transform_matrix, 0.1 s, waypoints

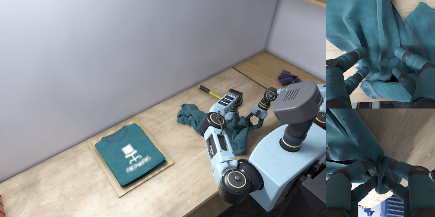R 367 -261 949, 0 46 -89, -97 -23 -12, 1, tips 18 -10 129, 19 6 128, -19 8 128, -19 -9 129. L 443 -160 964, 0 0 -100, -9 -100 0, 39, tips 19 28 131, 19 -28 131, -19 -28 131, -19 28 131. Base. Camera -153 632 2049, 61 -37 -71, -56 -83 -5
right matrix: 0.255 -0.967 -0.001 0.367 -0.856 -0.226 0.464 -0.261 -0.449 -0.118 -0.886 0.949; gripper: 0.001; thumb: 0.018 -0.010 0.129; index: 0.019 0.006 0.128; middle: -0.019 0.008 0.128; ring: -0.019 -0.009 0.129
left matrix: 0.996 -0.093 0.001 0.443 -0.093 -0.996 0.000 -0.160 0.001 -0.001 -1.000 0.964; gripper: 0.039; thumb: 0.019 0.028 0.131; index: 0.019 -0.028 0.131; middle: -0.019 -0.028 0.131; ring: -0.019 0.028 0.131
base: 0.000 0.000 0.000

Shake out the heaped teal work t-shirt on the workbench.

right matrix: 0.266 -0.964 0.001 0.363 -0.859 -0.237 0.454 -0.261 -0.438 -0.122 -0.891 0.951; gripper: 0.000; thumb: 0.019 0.008 0.119; index: 0.019 -0.019 0.111; middle: -0.019 -0.019 0.110; ring: -0.019 0.019 0.111
left matrix: 0.993 -0.113 0.028 0.438 -0.112 -0.993 -0.046 -0.170 0.033 0.043 -0.999 0.953; gripper: 0.041; thumb: 0.019 0.029 0.130; middle: -0.019 -0.030 0.131; ring: -0.019 0.030 0.131
base: -0.001 0.001 0.000
